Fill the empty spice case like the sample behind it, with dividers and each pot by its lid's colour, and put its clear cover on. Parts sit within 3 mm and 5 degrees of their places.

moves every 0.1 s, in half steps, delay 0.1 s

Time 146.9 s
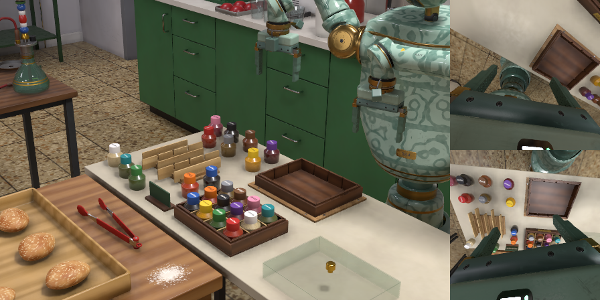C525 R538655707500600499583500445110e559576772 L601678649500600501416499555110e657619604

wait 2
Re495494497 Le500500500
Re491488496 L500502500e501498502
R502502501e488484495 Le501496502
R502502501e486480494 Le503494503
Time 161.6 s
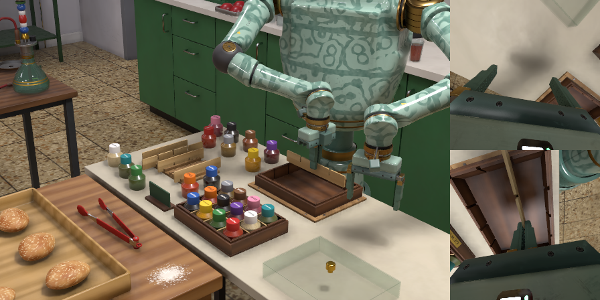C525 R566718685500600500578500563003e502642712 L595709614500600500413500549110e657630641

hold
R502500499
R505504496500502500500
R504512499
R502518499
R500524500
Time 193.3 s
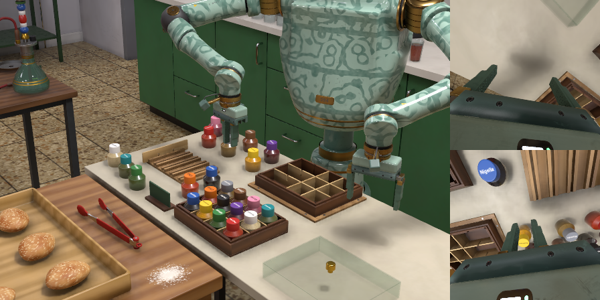C525 R501710712501600500438501578026e461626762 L595709614500600500413500549110e657630641

R406500549
R408500549
R406500551
R408500549
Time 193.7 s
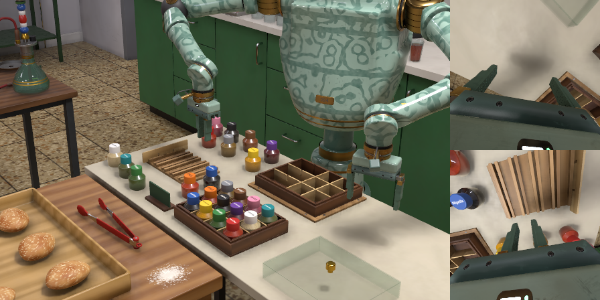C525 R480711723501600500438501578026e459622782 L595709614500600500413500549110e657630641

R410502548
R408506549
R414516547
R428530539
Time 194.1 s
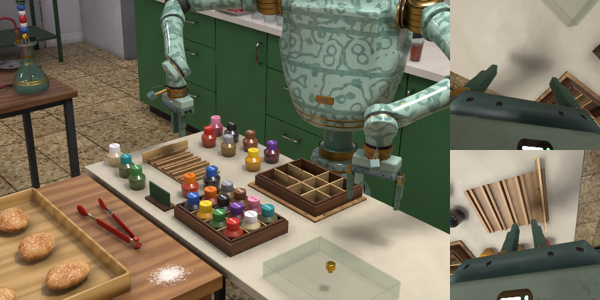C525 R460712734501600500438500578026e461618795 L595709614500600500413500549110e657630641

R449536527
R473536514
R491526507
R499512502
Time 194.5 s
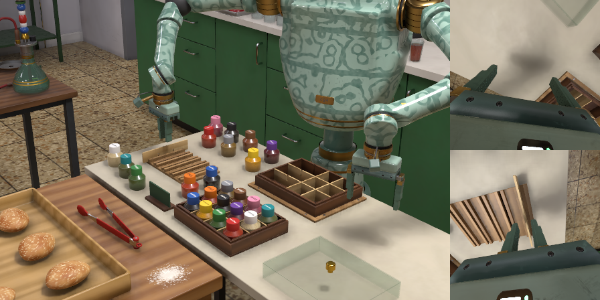C525 R450719739501600500438500578026e461619796 L595709614500600500413500549110e657630641

R500502500500500500500
hold
hold
R501512498e496498487
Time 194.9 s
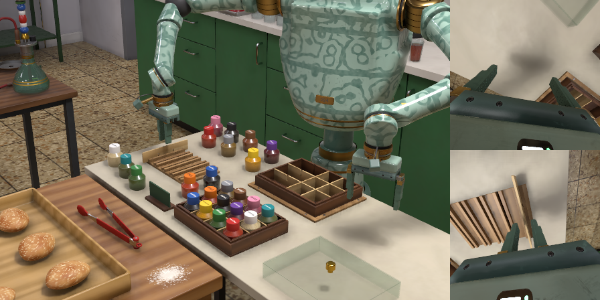C525 R450720740501600500438500578026e461620795 L595709614500600500413500549110e657630641

R501528498
R499532498
R501530502
R501520502
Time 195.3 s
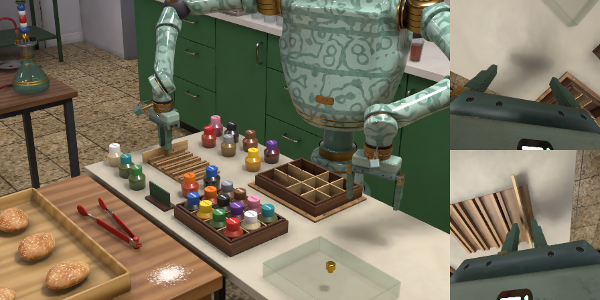C525 R450726739501600500438500578026e461621791 L595709614500600500413500549110e657630641

R502510501
hold
R500500500
R500500500500500500474
hold
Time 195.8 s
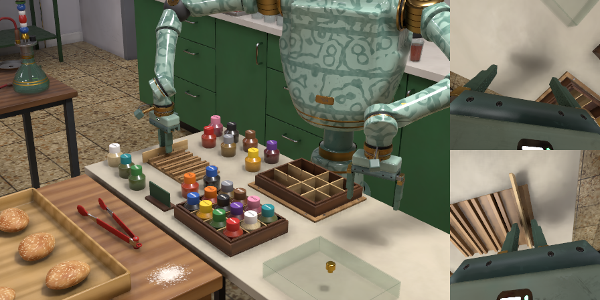C525 R450728739501600500438500578026e460623790 L595709614500600500413500549110e657630641

hold
hold
R500496500
R500480500
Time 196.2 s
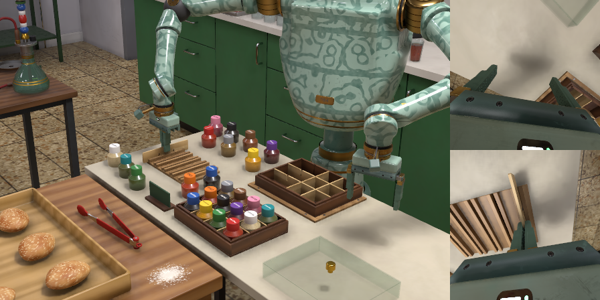C525 R450728739501600500438500578003e460623790 L595709614500600500413500549110e657630641

R500462500
R508436498
R523418492
R554438477
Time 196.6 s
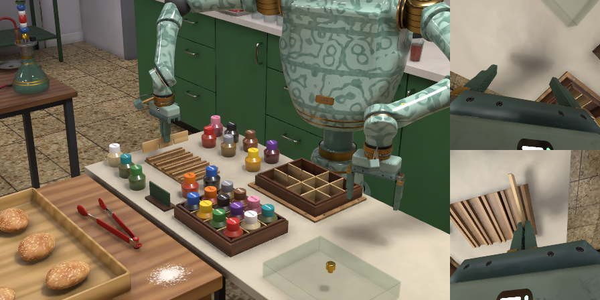C525 R452718739500600500438500578003e461619794 L595709614500600500413500549110e657630641

R581472463
R595492454
R600498455
R602500455
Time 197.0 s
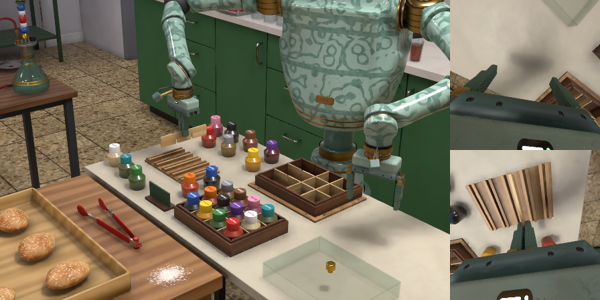C525 R469712730500600500438500578003e460618793 L595709614500600500413500549110e657630641

R600500455e493516429
R598500456
R595498454
R600498455
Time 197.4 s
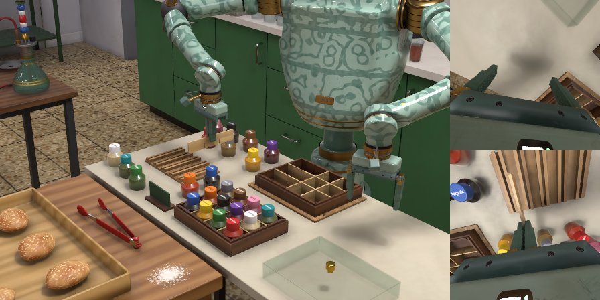C525 R491712720500600500438500578003e459622778 L595709614500600500413500549110e657630641

R598498456
R598500456
R598500456
R598498456
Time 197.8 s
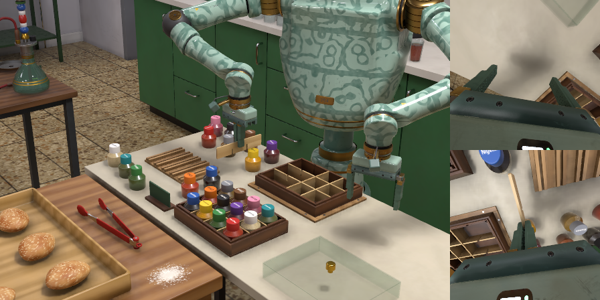C525 R513712710500600501438500578003e462628757 L595709614500600500413500549110e657630641

R598498456
R598500456
R596502456
R596508456498500501500
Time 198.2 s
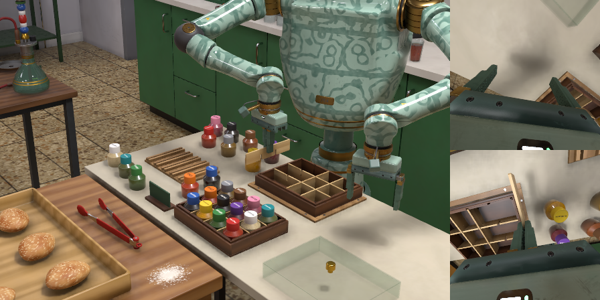C525 R535712699501600501438500578003e473633735 L595709614500600500413500549110e657630641

R588516459
R560524471
R533526484
R512518497
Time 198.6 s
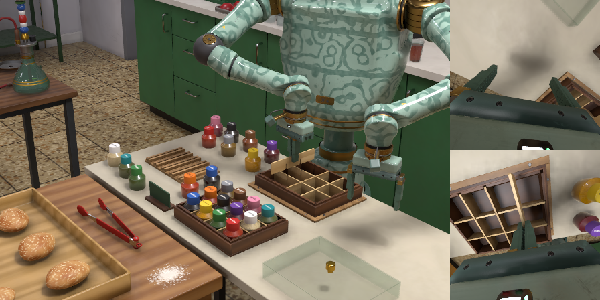C525 R551716691500600501438500578003e488638720 L595709614500600500413500549110e657630641

hold
hold
hold
R499502498
R498504499
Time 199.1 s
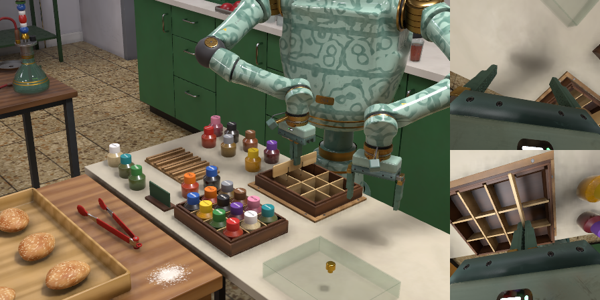C525 R552718691501600500438500578003e489640720 L595709614500600500413500549110e657630641

R498510501
R498518501
R500524500
R501528502
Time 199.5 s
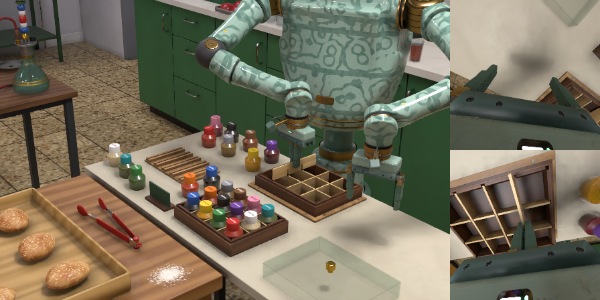C525 R552720691501600500438500578003e490642720 L595709614500600500413500549110e657630641

R501534502
R500532500
R500524500
R501512502
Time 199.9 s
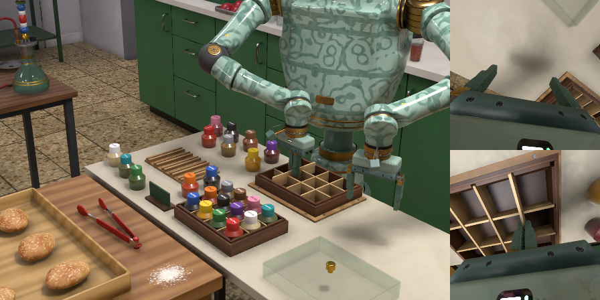C525 R552727691500600500438500578003e491646721 L595709614500600500413500549110e657630641

R501504502
hold
hold
R500500500501500502513
hold
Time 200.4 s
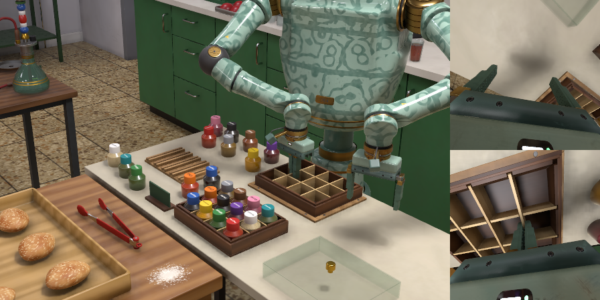C525 R552729691501600500438500578003e492647722 L595709614500600500413500549110e657630641

hold
hold
R500490500
R500474500
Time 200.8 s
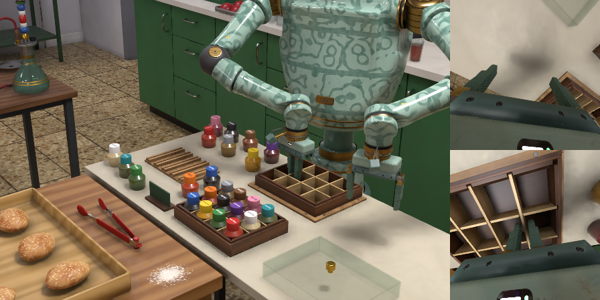C525 R552729691500600501438500578016e492647722 L595709614500600500413500549110e657630641

R498452501500500500538
R494426502
R473424506
R438446509
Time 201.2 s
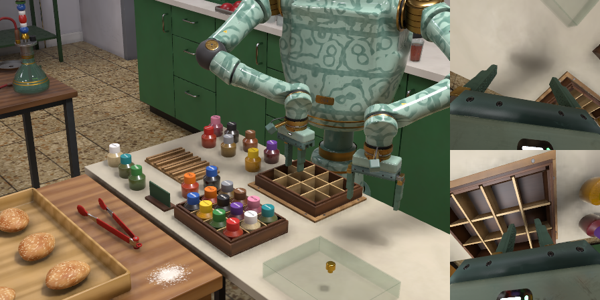C525 R551718691500600500438500578054e489640720 L595709614500600500413500549110e657630641

R413470510
R399488512
R396498515
R394500513500500500500
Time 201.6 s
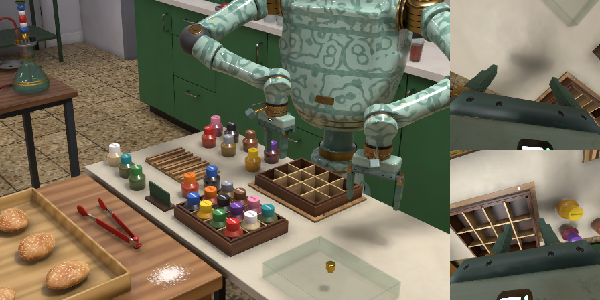C525 R534711693500600500438500578054e476633730 L595709614500600500413500549110e657630641

R398500514
R396500515
R396500513
R397500512
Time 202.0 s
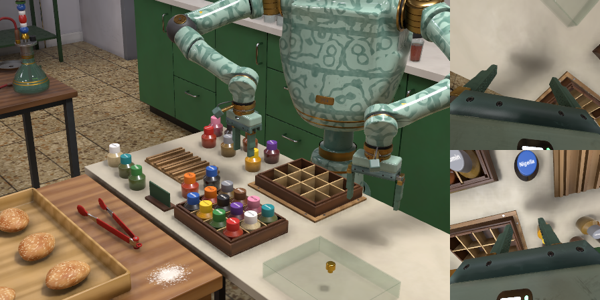C525 R511711696501600500438500578054e465629747 L595709614500600500413500549110e657630641

R396500513
R397500512
R398500514
R396500515
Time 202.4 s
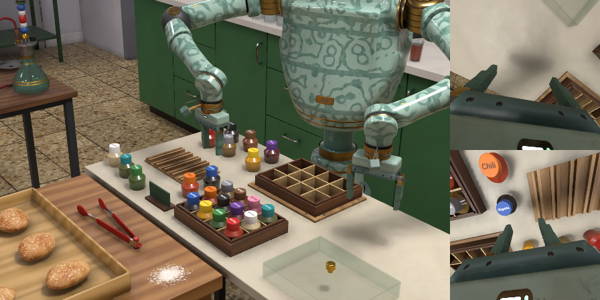C525 R487711699501600500438500578054e461626760 L595709614500600500413500549110e657630641

R396500513
R397500512
R397498512e497492513
R396498513e498492507
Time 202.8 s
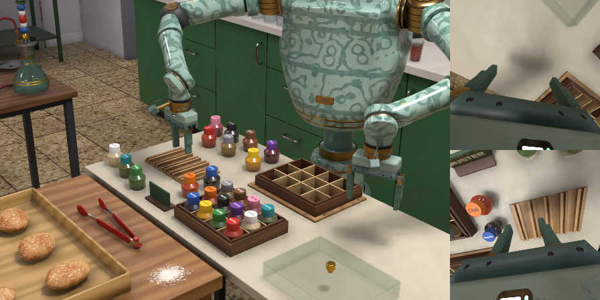C525 R464711702501600500438500578054e460625768 L595709614500600500413500549110e657630641

R396500513
R397500512
R401502511
R412506510
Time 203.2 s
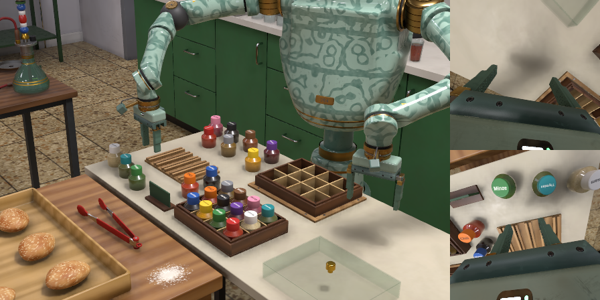C525 R441711705501600500438500578054e460624768 L595709614500600500413500549110e657630641

R432512509
R455516504
R478514502
hold
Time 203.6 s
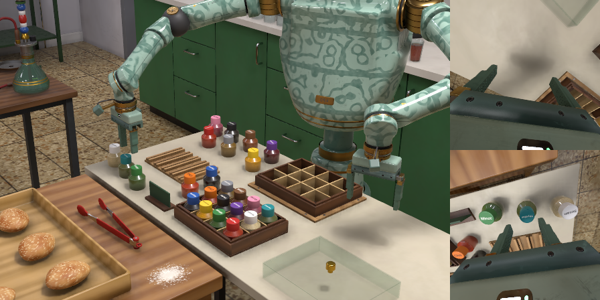C525 R425713707501600500438501578054e461628762 L595709614500600500413500549110e657630641

hold
hold
hold
R496514499
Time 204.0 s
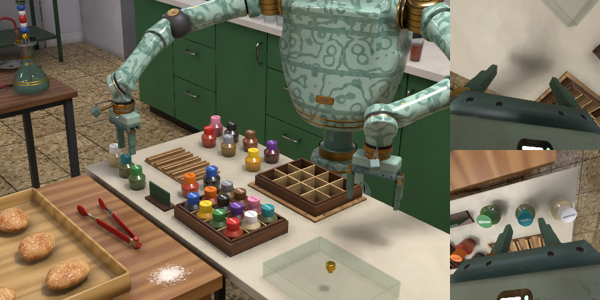C525 R424714707500600500438500578054e461629762 L595709614500600500413500549110e657630641

R491528498
R495532497
R499530498
R501522502
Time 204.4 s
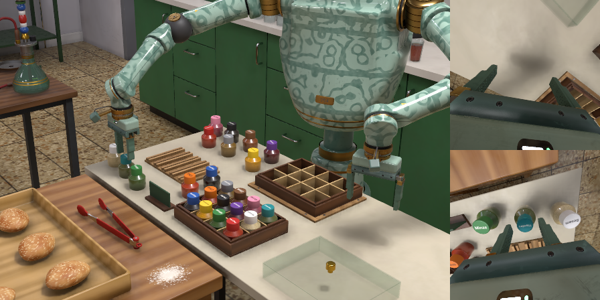C525 R423719707501600500438500578054e463632758 L595709614500600500413500549110e657630641

R500510500
hold
R500500500
R501500502500500500460
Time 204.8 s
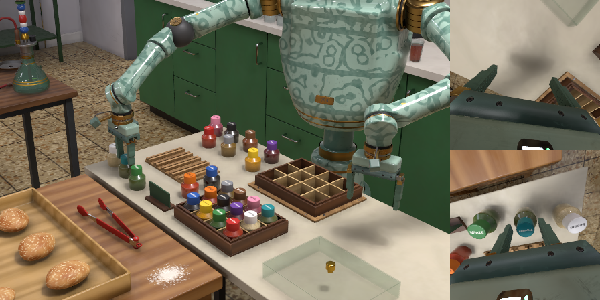C525 R423722707500600500438500578054e464634757 L595709614500600500413500549110e657630641

R501498502500500500460
R500498500500500500464
R500498500
R502496499
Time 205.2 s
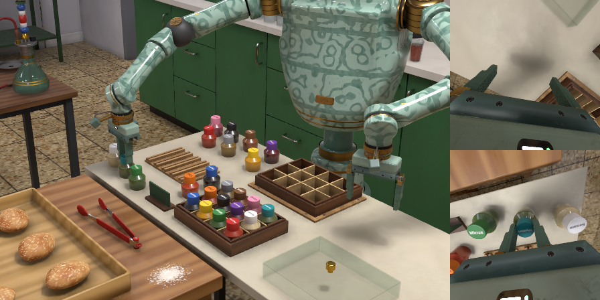C525 R423723707500600500438500578033e464635757 L595709614500600500413500549110e657630641

R502480501
R506458500
R526436497e478452533
R551424490
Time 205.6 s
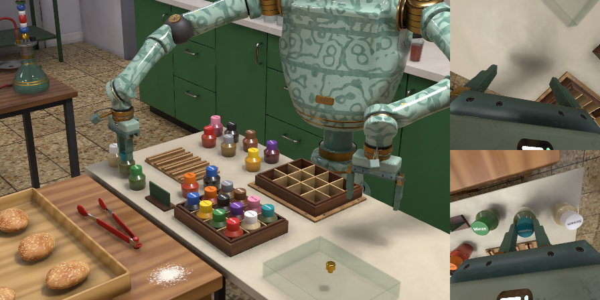C525 R423718707500600500438500578033e462632759 L595709614500600500413500549110e657630641

R577434487
R596456481
R604476479
R606488478
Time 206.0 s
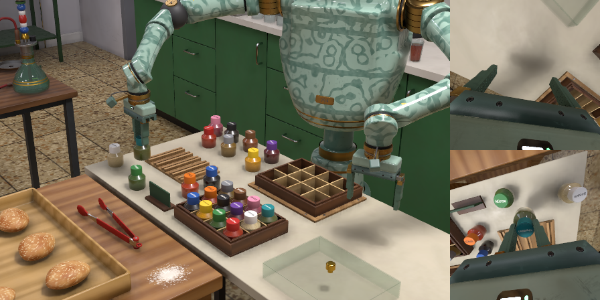C525 R439705704500600500438500578033e459622768 L595709614500600500413500549110e657630641

R608496478
R612498477e503498474
R610498477e504496470
R611498479e506500463
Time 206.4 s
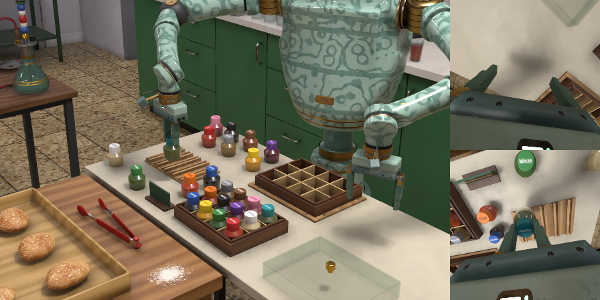C525 R463704698500600500438500578033e459621765 L595709614500600500413500549110e657630641

R609500480
R606498478
R606498478
R608498478
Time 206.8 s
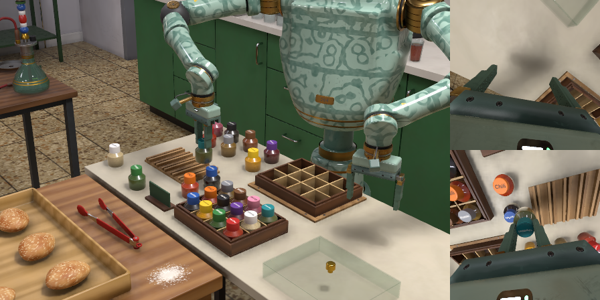C525 R487704693500600500438500578033e461622756 L595709614500600500413500549110e657630641

R608500478
R608498478
R606498478
R608498478
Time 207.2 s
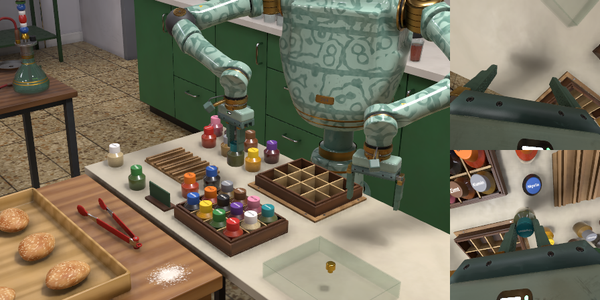C525 R510704688500600500438500578033e467624741 L595709614500600500413500549110e657630641

R606498478e555504422
R606498478
R606498478
R608498478
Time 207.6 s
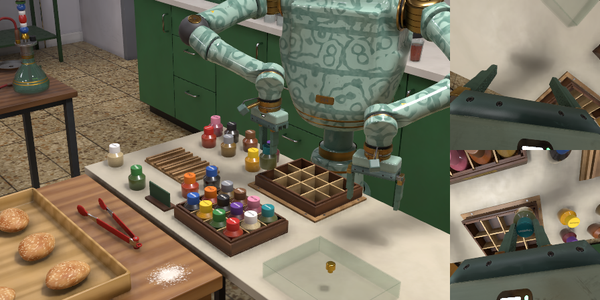C525 R534704683500600501438500578033e479626724 L595709614500600500413500549110e657630641

R608498478
R606498478
R606498478
R606500478
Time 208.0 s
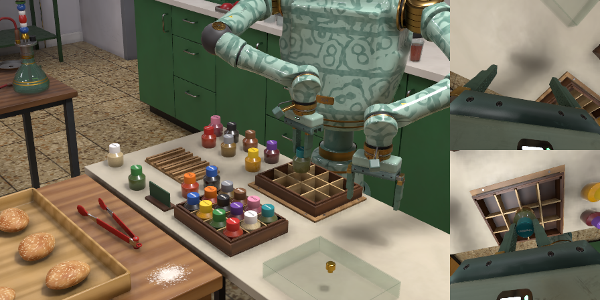C525 R558704678500600501438500578033e497628709 L595709614500600500413500549110e657630641

R604508479
R596516481
R567522487
R535526492
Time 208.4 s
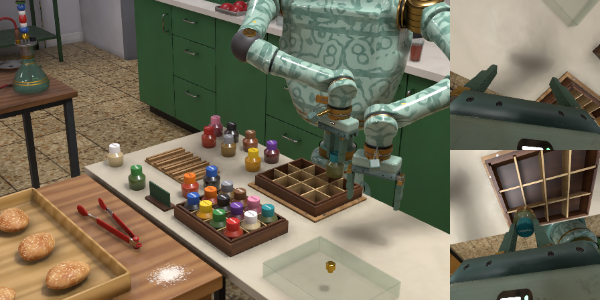C525 R581706673500600501438499578033e518631701 L595709614500600500413500549110e657630641

R512518497
R500506500498500501500
hold
hold
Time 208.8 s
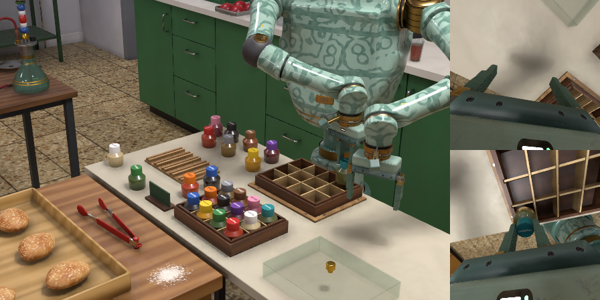C525 R586710672501600500438500578033e523634701 L595709614500600500413500549110e657630641

hold
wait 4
R499504502
R499508502
R499512502
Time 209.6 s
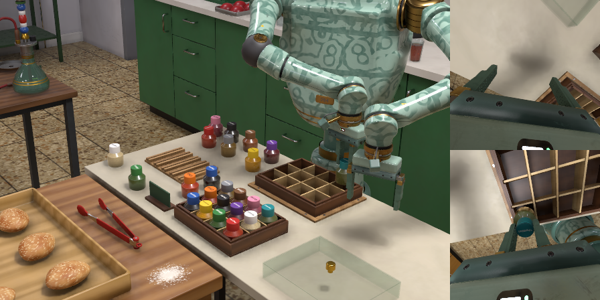C525 R586710672500600500438500578033e523634701 L595709614500600500413500549110e657630641

R501514502
R501520502
R501526502
R501532502
